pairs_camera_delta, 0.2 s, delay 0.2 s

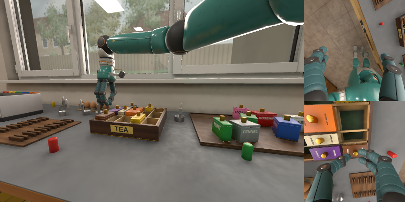R -191 4 484, -4 99 10, -24 9 -97, 18, tips 0 -18 145, 12 17 146, -12 18 147. L -377 -220 36, 0 99 16, 69 -12 71, 126, tips 0 75 145, 12 -74 147, -12 -74 147. Base. Head -46 9. Camera 205, 0 -99 -16

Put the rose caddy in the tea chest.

R: position x=+83 y=-19 z=+12 rotation rx=+0.2 ry=+7.3 rz=+1.3 grip=-1 thumb thumb_x=+0 thumb_y=+0 thumb_z=+0 index index_x=+0 index_y=+1 index_z=+1 middle middle_x=+0 middle_y=+0 middle_z=+0 | L: position x=+0 y=+0 z=+0 | base forward=+0 left=+0 turn_left=+0.0
